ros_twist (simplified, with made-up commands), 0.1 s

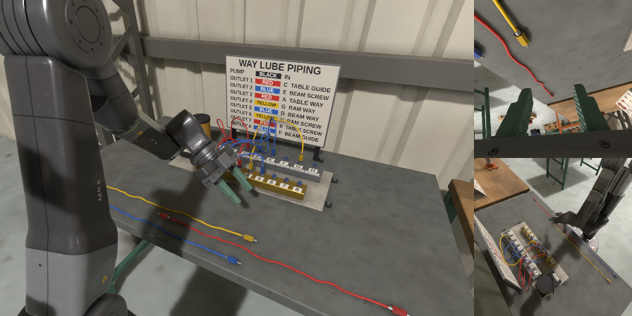R 476 -66 927, 3 -73 -69, 98 -10 15, 44. Base. Camera 27 -307 1356, 74 42 -53, 49 -87 0

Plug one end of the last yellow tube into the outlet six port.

twist: {linear: {x: -0.068, y: -0.021, z: -0.087}, angular: {x: -0.40, y: 0.40, z: 0.39}}
gripper: {position: 0.044}
cmd_vel: {linear: {x: 0.000, y: 0.000}, angular: {z: 0.00}}
